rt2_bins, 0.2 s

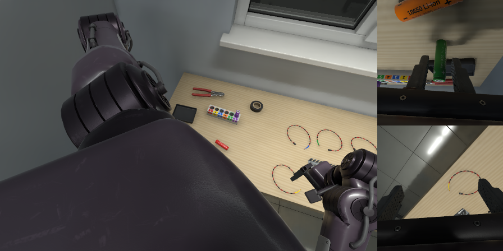R 443 31 245, 0 0 -100, 0 100 0, 110. L 237 508 47, 56 32 -77, -50 87 0, 32. Camera 85 67 813, 24 48 -84, 90 -44 0

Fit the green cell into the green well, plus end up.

0 128 128 128 128 128 128 0 129 129 127 128 128 128 184
